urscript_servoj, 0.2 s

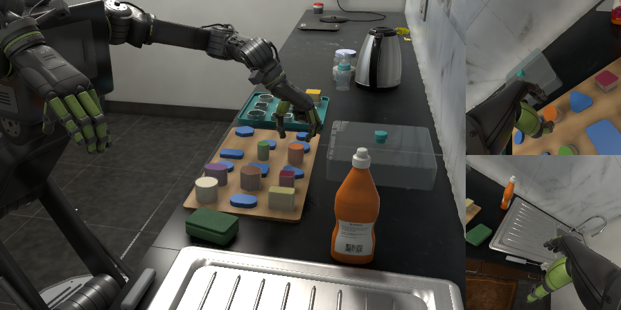R joints 76 67 -40 114 75 -98 38, 451 -331 290, 0 0 -100, 100 0 0, 96, tips 15 -12 123, 21 106 124, 4 106 125, -13 107 122, -28 104 102. L joints 66 49 -65 100 43 -81 63, 565 265 86, -1 0 -100, -96 -28 1, 47, tips 15 -16 124, 24 -78 125, 6 -78 126, -10 -40 67, -21 -39 60. Torso joints 389. Base. Camera 1033 -844 602, -46 78 -43, 87 50 -1
servoj([1.3343, 1.1737, -0.6980, 1.9898, 1.3046, -1.7184, 0.6556]) # right
rq_move(0) # right
set_thumb([0.015, -0.012, 0.123]) # right
set_index([0.021, 0.106, 0.124]) # right
set_middle([0.004, 0.106, 0.125]) # right
set_ring([-0.013, 0.107, 0.122]) # right
set_little([-0.028, 0.104, 0.102]) # right
servoj([1.1456, 0.8583, -1.1317, 1.7476, 0.7489, -1.4202, 1.0940]) # left
rq_move(130) # left
set_thumb([0.015, -0.016, 0.124]) # left
set_index([0.024, -0.078, 0.125]) # left
set_middle([0.006, -0.078, 0.126]) # left
set_ring([-0.010, -0.040, 0.067]) # left
set_little([-0.021, -0.039, 0.060]) # left
set_torso([0.389])
set_base([0.000, 0.000, 0.0000])

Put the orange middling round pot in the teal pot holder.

servoj([1.1436, 0.8594, -1.1313, 1.7477, 0.7483, -1.4172, 1.0942]) # left
set_ring([-0.011, -0.040, 0.066]) # left
set_little([-0.021, -0.039, 0.059]) # left
set_base([0.000, 0.000, -0.0003])
